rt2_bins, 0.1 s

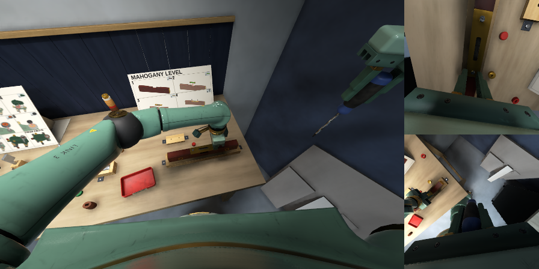R 334 -373 432, 0 -2 -100, -30 -95 2, 29. L 431 -85 87, 0 -1 -100, 100 7 0, 21. Base. Head -4 54. Camera 108 -5 628, 58 -4 -81, -6 -100 0

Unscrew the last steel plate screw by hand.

0 128 128 128 128 128 128 255 128 128 128 128 128 128 207 128 128 128 128 128
